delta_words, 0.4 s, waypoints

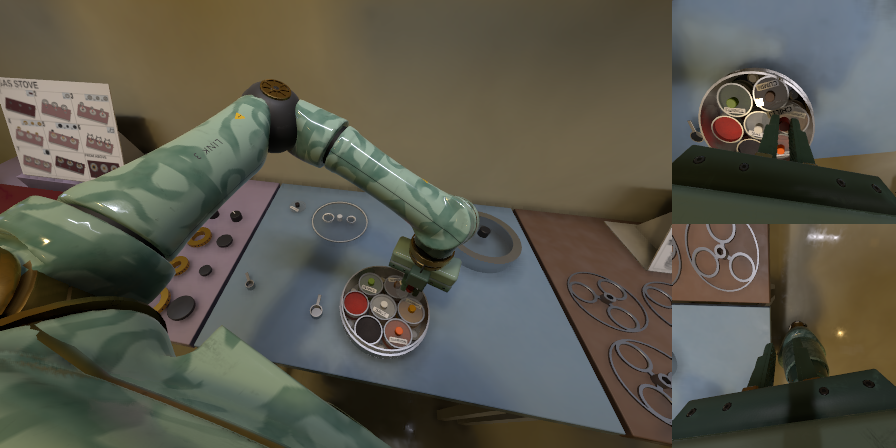R 491 371 -34, 0 100 -1, 9 0 -100, 25. L 160 450 232, 0 100 1, 87 1 -50, 15. Base. Camera 554, 0 73 68, 100 0 0

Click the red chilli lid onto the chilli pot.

R right 0 tipaway 0 L left 94 down 5 near 8 tipleft 1 close 15 B500500500
